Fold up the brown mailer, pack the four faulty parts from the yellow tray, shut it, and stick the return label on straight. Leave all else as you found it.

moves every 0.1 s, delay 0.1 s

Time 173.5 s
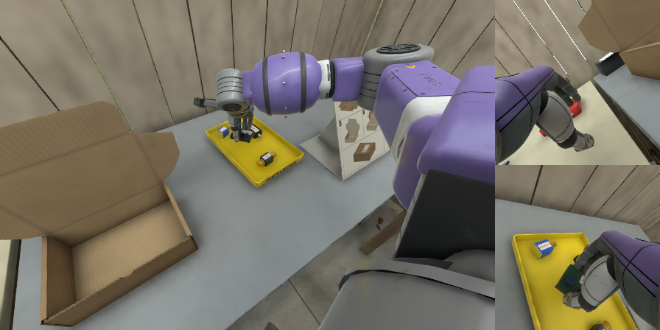C548 R494602376500600500519500598040t516519624i521575625m504573625r487571621e562539335 L384606232473582551539557428060t515491624i522416626m504416625r487415622e451576132 E454548

R498499497500499500500
R488496481498495500500e498497501
R477492463496490501500e494496502
R474489452496486500500e492495503
R478489448497485499500
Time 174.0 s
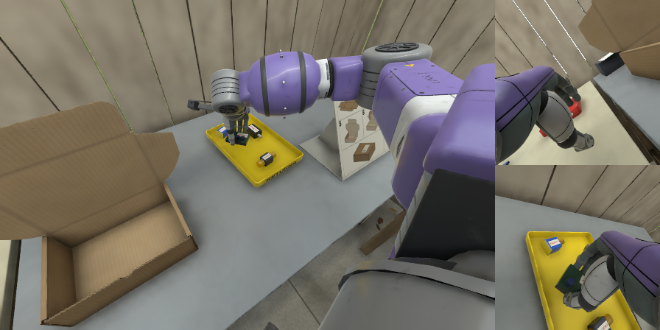C548 R487600366500600497510503599040t516519624i521575625m504573625r487571621e560538336 L384606232473582551539557428060t515491624i522416626m504416625r487415622e451576132 E454548

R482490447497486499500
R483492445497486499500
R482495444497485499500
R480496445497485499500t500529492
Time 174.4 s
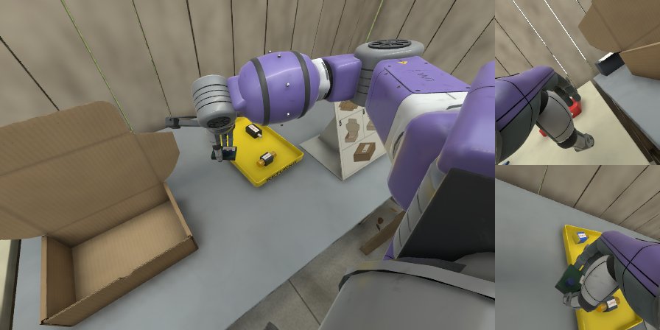C548 R480595344502600494489506599040t516519624i521575625m504573625r487571621e555538337 L384606232473582551539557428060t515491624i522416626m504416625r487415622e451576132 E454548

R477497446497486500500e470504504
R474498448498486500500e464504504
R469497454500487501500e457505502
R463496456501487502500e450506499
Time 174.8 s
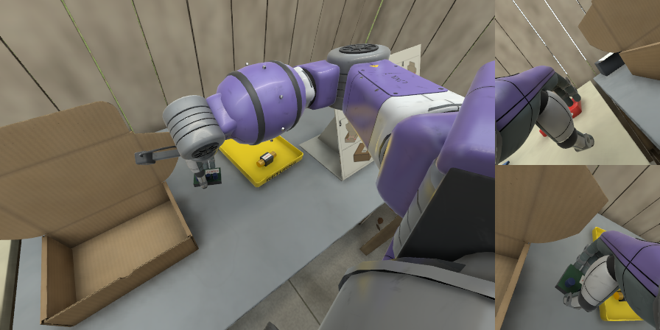C548 R470594322504600492469509595036t516522624i521573625m504573625r487570621e540541338 L384606232473582551539557428060t515491624i522416626m504416625r487415622e451576132 E454548

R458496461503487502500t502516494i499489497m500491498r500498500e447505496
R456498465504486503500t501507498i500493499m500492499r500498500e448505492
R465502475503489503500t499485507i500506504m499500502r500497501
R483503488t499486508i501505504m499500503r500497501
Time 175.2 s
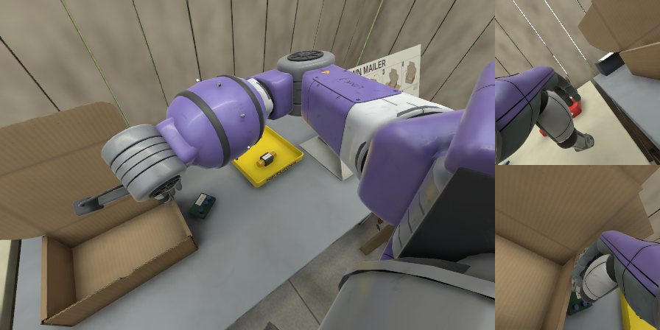C548 R453593306501600497451503587000t516547617i521557622m505560622r488566621e520543336 L384606232473582550539557428060t515491624i522416626m504416625r487415622e452576132 E454548

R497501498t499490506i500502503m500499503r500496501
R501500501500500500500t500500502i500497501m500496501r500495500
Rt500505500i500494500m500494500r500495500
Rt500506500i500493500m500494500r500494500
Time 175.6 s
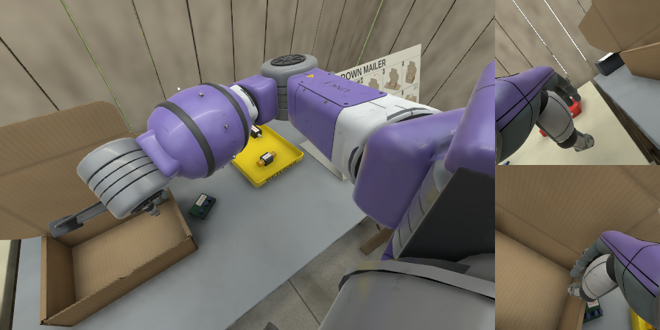C548 R451594305501600498449502586008t515536625i521560626m504559626r488561622e519543335 L384606232473582551539557428060t515491624i522416626m504416625r487415622e451576132 E454548

R500500500t500505500i500493500m500494500r500495500
R502496500500498500500t500493500i500506499m500507499r500504500
R504490500499494500500t500485500i500515500m500512499r500508499
R508489501499490500500t500481500i500518500m500517500r500513500
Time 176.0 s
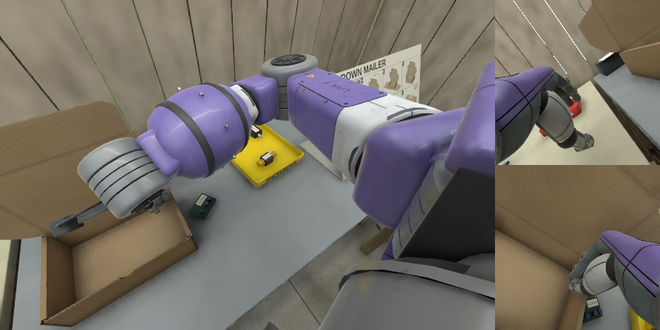C548 R451592305501600498447502585005t515537625i521557626m504558625r488559622e520542336 L384606232473582551539557428060t515491624i522416626m504416625r487415622e451576132 E454548

R513495504498486498500t500481500i500519500m500517501r500515500
R517500506498484497500t500481499i500517499m500519500r500518501
R519499509497483496500t500481500i500518499m500517500r500521500
R521499511496483496500t500487500m500513500r500515500
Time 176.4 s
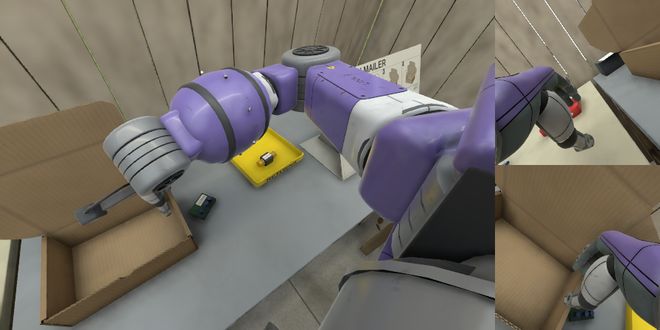C548 R457591306505600496431506572052t515513624i521581626m504580626r487579622e533539338 L384606232473582551539557428060t515491624i522416626m504416625r487415622e451576132 E454548

R524501514495484497500r500509499
R525506517497484499500
R524514519499484502500r500501500
R517519517502485505500
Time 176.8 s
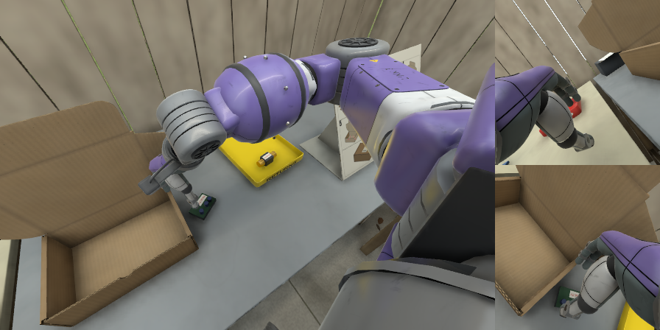C548 R466592313509599493416511554072t515503625i521590625m504590626r487591621e553538337 L384606232473582551539557428060t515491624i522416626m504416625r487415622e451575132 E454548

R508519515505487508500
R501514509506490508500
hold
hold
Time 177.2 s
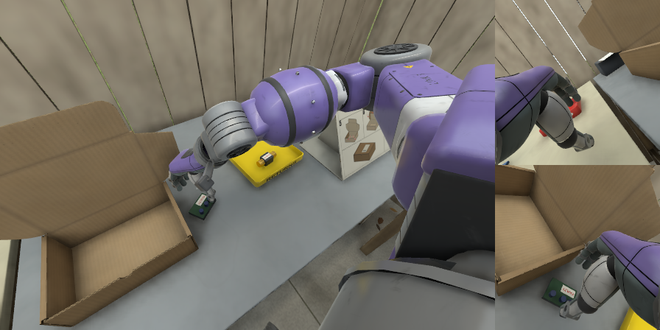C548 R469599318500600500408500539072t515503625i521590625m504590626r487591622e562539335 L384606232473582551539557428060t515491624i522416626m504416625r487415622e451576132 E454548

hold
R500519500e495504500
R500537500
R500541500
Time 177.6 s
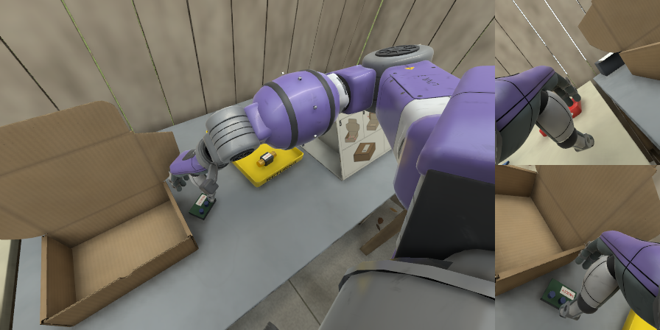C548 R469604318500600500408500539072t515503625i521590625m504590626r487591622e561541335 L384606232473582551539557428060t515491624i522416626m504416625r487415622e451576132 E454548

R500534500
R500523500
R500517500
R500509500
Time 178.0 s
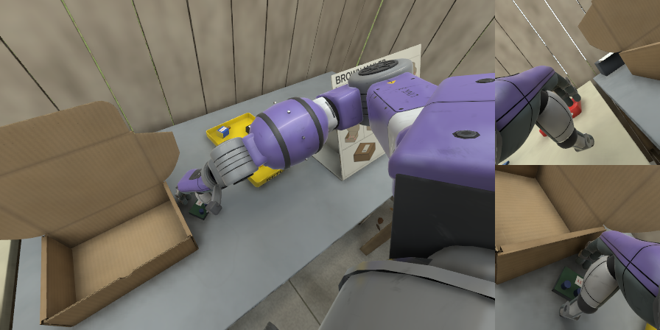C548 R469616318500600500408500539072t515503625i521590625m504590626r487591622e560547334 L384606232473582551539557428060t515491624i522416626m504416625r487415622e451576132 E454548

hold
Rm500501500
hold
Rt500502500i500496500m500497500r500498500
Rt500504500i500494500m500495500r500495500
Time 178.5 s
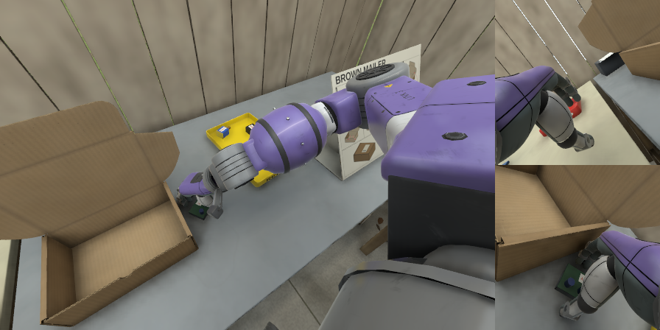C548 R469617318500600500408500539071t515503625i521589625m504590625r487591622e560547334 L384606232473582551539557428060t515491624i522416626m504416625r487415622e451576132 E454548

Rt500504500i500494500
Rt500504500i500494500m500495500r500495500
Rt500504500i500494500m500495500r500495500
Rt500504500i500495500m500495500r500495500
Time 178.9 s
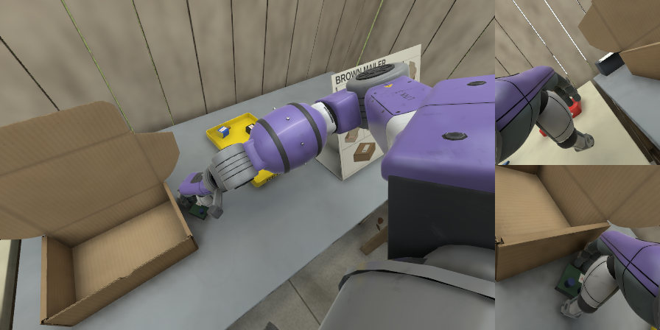C548 R469617318500600500408500539061t515507625i521581625m504585625r487584622e560547334 L384606232473582551539557428060t515491624i522416626m504416625r487415622e451576132 E454548

Rt500504500i500495500m500495500r500495500
Rt500504500i500495500m500495500r500495500
Rt500504500i500495500m500495500r500495500
Rt500505500i500495500m500495500r500495500
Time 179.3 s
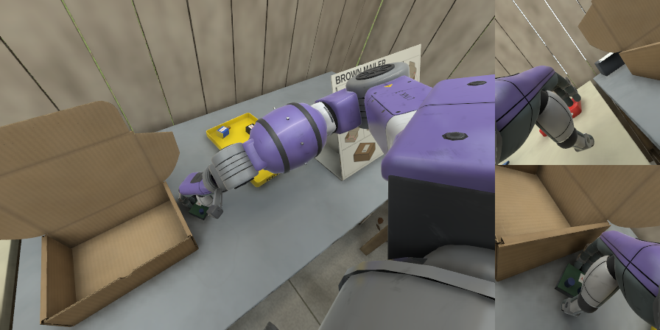C548 R469617318500600500408500539052t515511624i521576625m504580625r488578622e560547334 L384606232473582551539557428060t515491624i522416626m504416625r487415622e451576132 E454548

Rt500505500i500495500m500495500r500495500
Rt500505500m500495500r500495500
Rt500505500i500495500m500495500r500495500
Rt500501500m500495500r500495500
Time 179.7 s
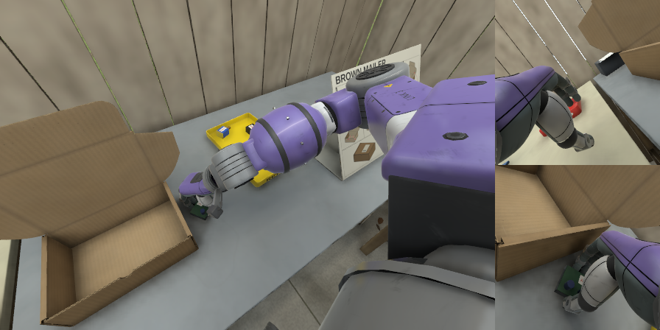C548 R469617318500600500408500539044t515514625i521573625m504574625r487572622e560547334 L384606232473582551539557428060t515491624i522416626m504416625r487415622e451576132 E454548

Ri500501500m500495500r500500499
Ri500501500m500498500r500501500
Rt500513499i500494499r500498500
Rt501524496i500488498m500496499r500497500
R500500500t502532492i499483495m500493497r500495499
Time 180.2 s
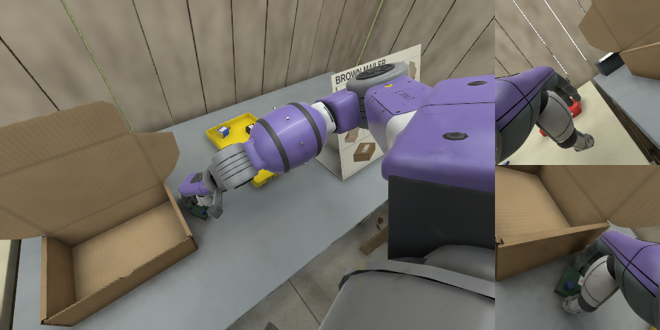C548 R469617318500600500408500539042t515514625i521571625m504572625r487571622e560547334 L384606232473582551539557428060t515491624i522416626m504416625r487415622e451576132 E454548

R500496500m500492497r500495499
R500490500t501530492i499481495m501490497
R500481500
R500475500r501495499
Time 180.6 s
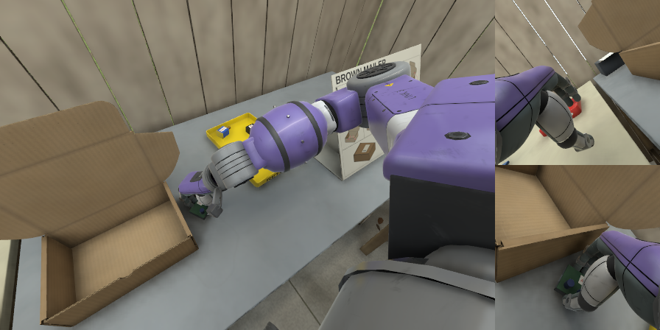C548 R469615318500600500408500539040t516516624i520571625m504571625r487571622e560545334 L384606232473582551539557428060t515491624i522416626m504416625r487415622e451576132 E454548

R500471501
R500470500e503485502
R500480500e501488502
hold
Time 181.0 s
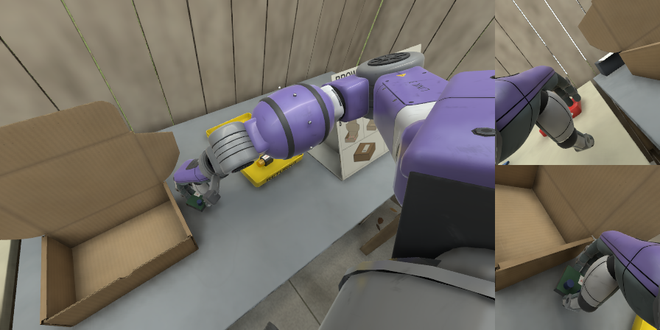C548 R469603318500600500408500539040t516516624i520571625m504571625r487570622e562540335 L384606232473582551539557428060t515491624i522416626m504416625r487415622e451576132 E454548

R500500500
hold
hold
Rt499531492i500482495
R497491497499497499500
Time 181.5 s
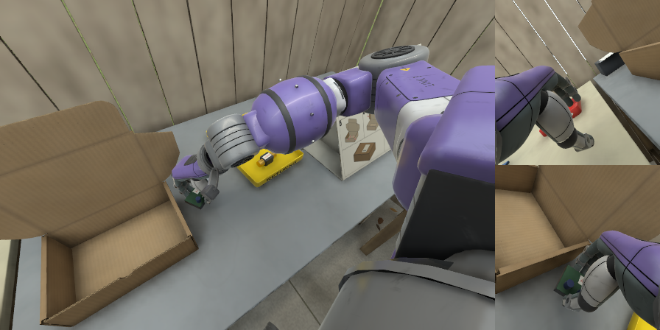C548 R469603318500600500408500539040t516516624i521571625m504571625r487570622e562540335 L384606232473582551539557428060t515491624i522416626m504416625r487415622e451576132 E454548

R493476490497492497500
R483471481496490497500
R471479472498490499500
R462491467501492501500
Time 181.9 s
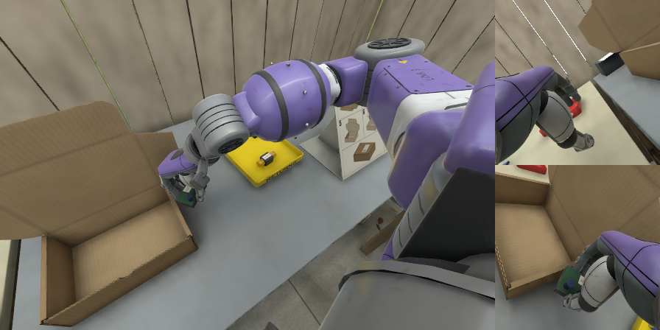C548 R463594311503600496404504528040t515516624i521571625m504571625r488570622e553538337 L384606232473582551539557428060t515491624i522416626m504416625r487415622e451576132 E454548

R459497465503493502500e443506505
R459501464503494502500e442506501
R460502465502494501500e443507496
R460502464501495501500e445508492
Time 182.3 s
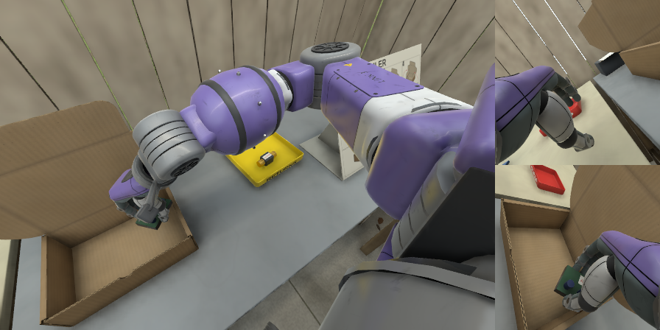C548 R446593296502600500402501519040t516516624i521571625m504571625r488571622e530540338 L384606232473582551539557428060t515491624i522416626m504416625r487415622e451576132 E454548

R461501464501496501500e445507487
R467505467500497501500e455508486
R477513477499498501500
R487523487
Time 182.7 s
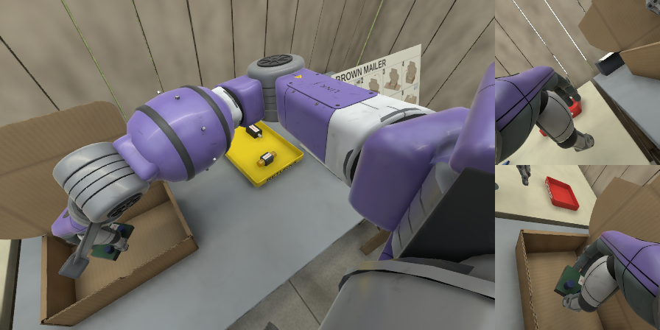C548 R432596283501600501401501514040t515516624i521571625m504571625r488571622e511544333 L384606232473582551539557428060t515491624i522416626m504416625r487415622e452576132 E454548

R495533494
R499538498
R500539500e503520495
R501533501
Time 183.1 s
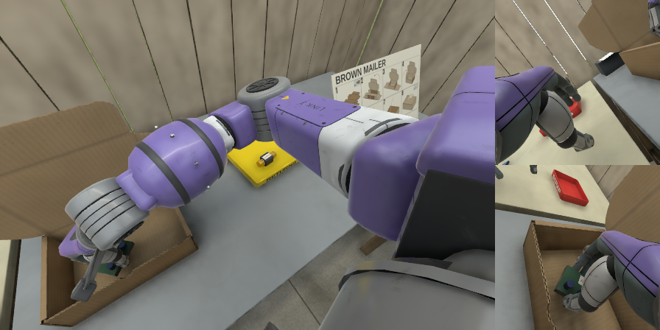C548 R430611282501600500401501514040t515516624i521571625m504571625r488571622e510553330 L384606232473582551539557428060t515491624i522416626m504416625r487415622e451576132 E454548

R501522501
R500512500
R500505500
hold
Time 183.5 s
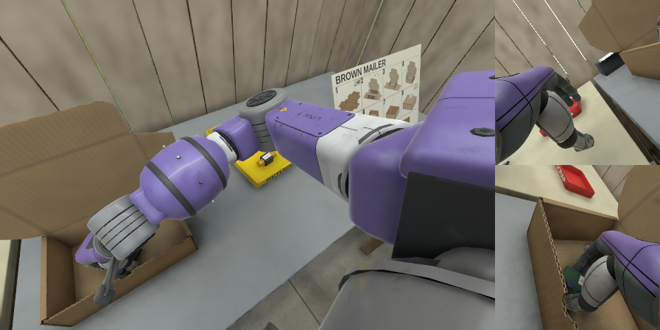C548 R430617282500600500401500514040t515515624i521570625m504571625r488570622e511556329 L384606232473582551539557428060t515491624i522416626m504416625r487415622e451576132 E454548

hold
Rt500516498i500491499m500495499r500497499
Rt500501500i500499500m500499500r500499500
Rt500499500i500501500m500501500r500501500
Rt500499500i500502500m500502500r500502500
Ri500503500m500503500r500503500
Rt500499500i500504500m500504500r500504500
Rt500495499i500513500m500511500r500511500
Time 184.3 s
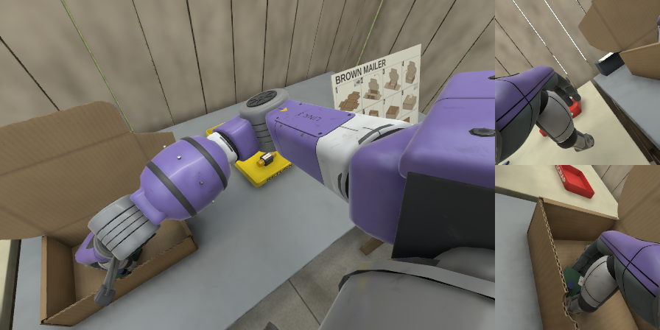C548 R431617282500600500401500514046t515512625i521572625m504573625r487574622e511556329 L384606232473582551539557428060t515491624i522416626m504416625r487415622e451576132 E454548

Rt500493500i500516500m500513500r500511500
R500501500t500495500i500515500m500513500
Rt500501500i500510499
Rm500506500
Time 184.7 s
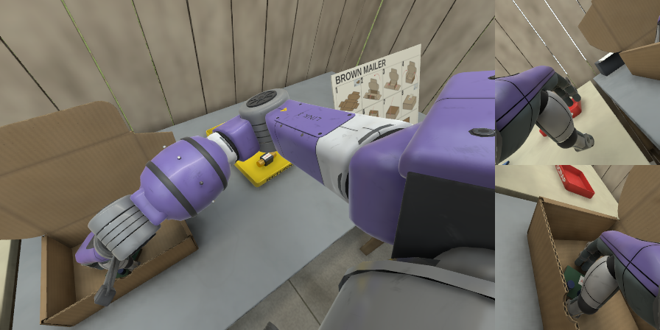C548 R431617282500600500401500514066t515507624i521589625m504586625r487584622e511556329 L384606232473582551539557428060t515491624i522416626m504416625r487415622e451576132 E454548

Rt500503500i500497500
Rt500506500i500495501m500499500
Rt500512500i500491501m500495501
R500494500t501517499i500490500m500493500
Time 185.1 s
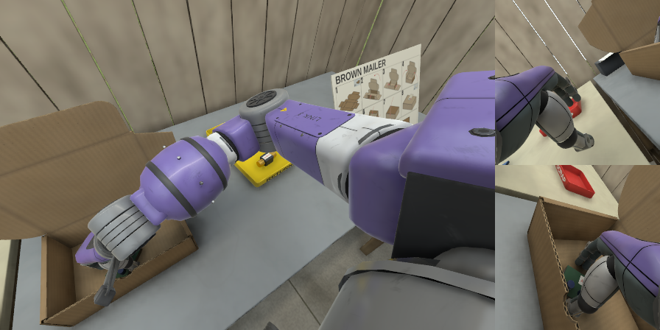C548 R431617282500600500401500514058t515512624i521585625m504586625r487584622e511556329 L384606232473582551539557428060t515491624i522416626m504416625r487415622e451576132 E454548

R500482500t501513499m500494500
R503469504t500492500i500502500m499500500
R509462509499501499500t499487500i500505500m500502500e508475511
R519464517499503498500e519473515
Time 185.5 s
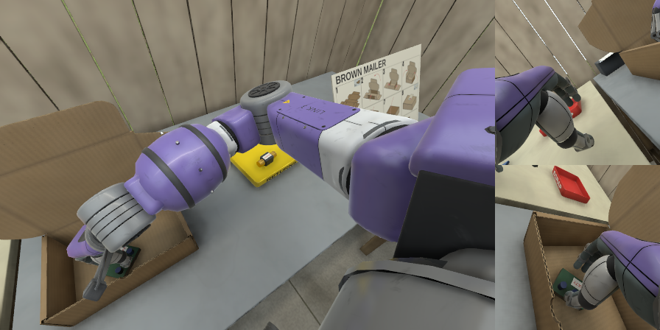C548 R432606284501600500401501515053t515515624i521582625m504583625r487584622e512550332 L384606232473582551539557428060t515491624i522416626m504416625r487415622e451576132 E454548

R528470525498504498500t500495500i500502500m500501500e532476516
R535478531497505497500
R538482534497506497500
R540487535498506496500
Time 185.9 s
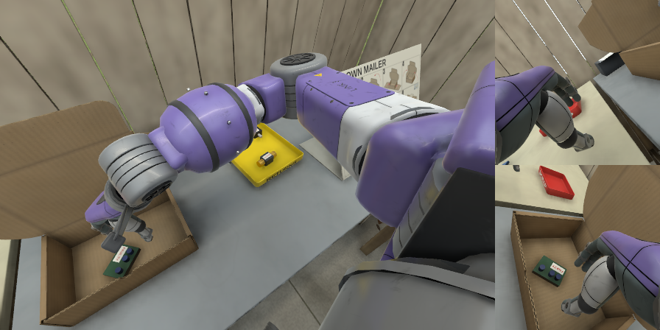C548 R446595295504600496402504522059t515510624i521584625m504584625r487584622e529542338 L384606232473582551539557428060t515491624i522416626m504416625r487415622e451575132 E454548

R541491534498507497500
R540496534499508497500e554487501
R540499535499508498500
R540502536500509498500
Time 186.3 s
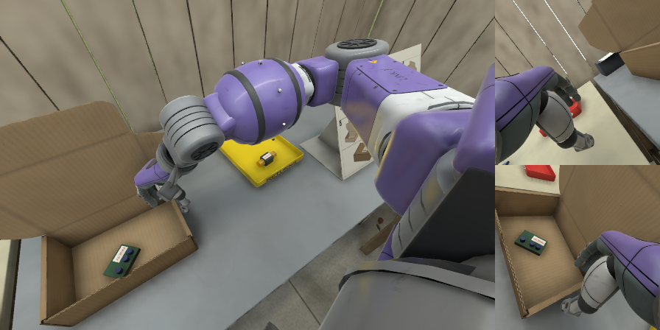C548 R463593310506600494406508532059t515510624i521584625m504584625r487584622e551537338 L384606232473582551539557428060t515491624i522416626m504416625r487415622e451575132 E454548

R540504536500510499500
R539506537501510499500
R538506537501510500500
R537506537502511501500
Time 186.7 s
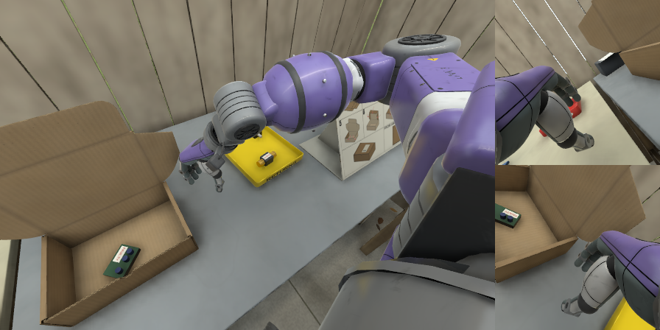C548 R479595325506600493411508545059t515510624i521584625m504584625r487584622e572535331 L384606232473582551539557428060t515491624i522416626m504416625r487415622e451575132 E454548

R537506538502511501500
R538505539502512501500
R537503538502512502500
R538502538503512502500
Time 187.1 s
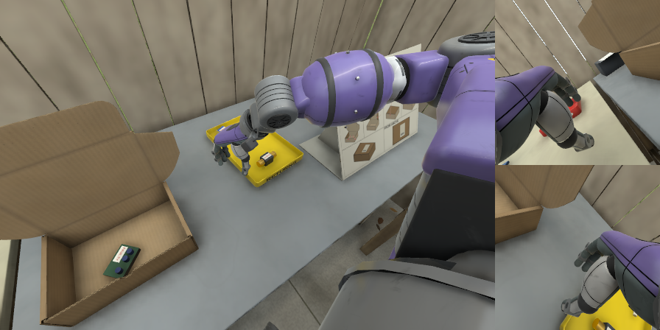C548 R495597341503600495420505560059t515510624i521584625m504584625r487584622e587531323 L384606232473582551539557428060t515491624i522416626m504416625r487415622e451575132 E454548

R539501538503511502500
R540500538503511501500e523493480
R539499536503511501500e519496482
R531499528503509500500
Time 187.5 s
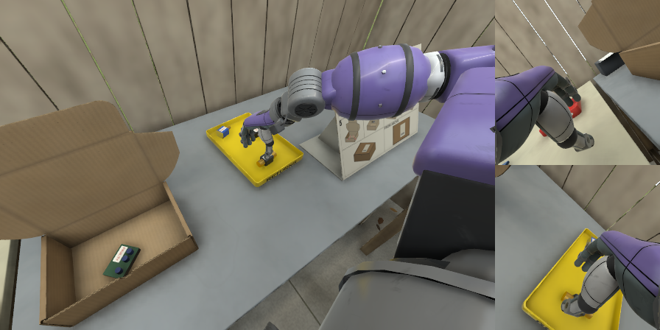C548 R511597356500600499430501572059t515510624i521584625m504584625r487584622e596528314 L384605232473582551539557428060t515491624i522416626m504416625r487415622e451575132 E454548

R516499514
hold
R499500500500500500500
R499500499
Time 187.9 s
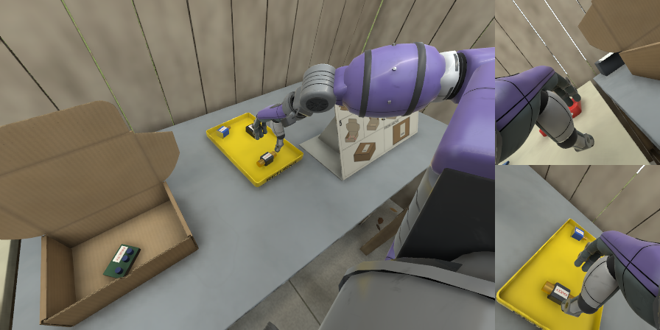C548 R515597360500600500433500574059t515510624i521584625m504584625r487584622e597527313 L384606232473582551539557428060t515491624i522416626m504416625r487415622e451576132 E454548

R500510500t500503500i500499500r500497500
R500528501500499500500t500509500i500496500m500498500
R499539501500498500500t500503500i500498500r500498500
R499536500t500505500i500497500r500499500
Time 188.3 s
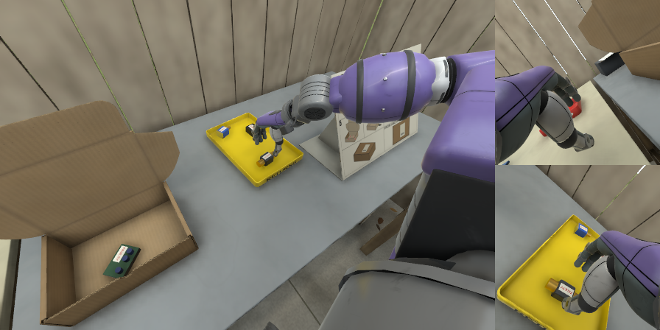C548 R515606360500600500432500573051t515515624i521581625m504582625r487582622e595528315 L384606232473582551539557428060t515491624i522416626m504416625r487415622e451576132 E454548

R500527500t500498500i500499500m500498500
R501520499
R501513500
hold
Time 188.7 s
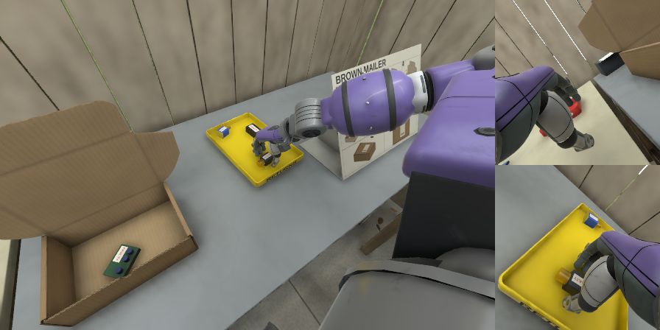C548 R515615360500600500432500573052t515514624i521580625m504580625r487581622e592530318 L384606232473582551539557428060t515491624i522416626m504416625r487415622e451576132 E454548

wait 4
R500500501
hold
hold
hold
Rt500505500i500495500m500495500r500495500
hold
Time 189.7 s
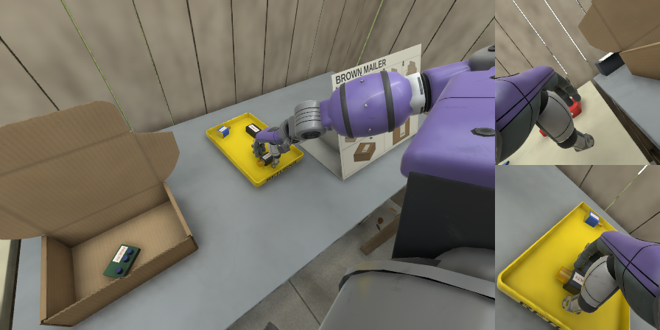C548 R515616361500600500432500573052t515514624i521580625m504580625r487581622e592530318 L384606232473582551539557428060t515491624i522416626m504416625r487415622e451576132 E454548

Ri500495500m500495500r500495500
Rt500504500i500495500m500495500r500494500
Ri500495500m500495500r500494500
Rt500503500i500495500m500495500r500494500
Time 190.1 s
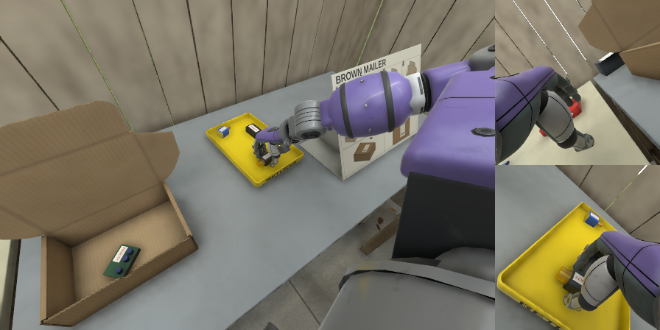C548 R515616361500600500432500573039t515519624i521573625m504573625r487574622e592530318 L384606232473582551539557428060t515491624i522416626m504416625r487415622e451576132 E454548

Rt500504500i500495500m500495500r500494500
Ri500495500m500495500r500494500
Rt500504500i500495500m500495500r500494500
Rt500504500i500495500m500495500r500494500
